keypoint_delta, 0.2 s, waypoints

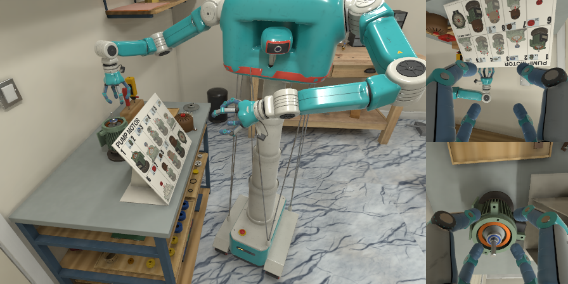R -439 457 1036, -1 100 -1, 57 0 -82, 59, tips 0 -36 123, 36 0 123, 0 36 123, -36 0 123. L 21 397 715, -81 42 41, -6 63 -77, 70, tips 0 42 123, 42 0 123, 0 -41 123, -42 0 123. Base. Camera 1528, -2 56 83, 100 3 0

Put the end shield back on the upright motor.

R530500599501500497499500507t500500500i499500500m500500500r500500500 L500499499501503498502497504t500501500i500500500m500499500r500500500 B500500500
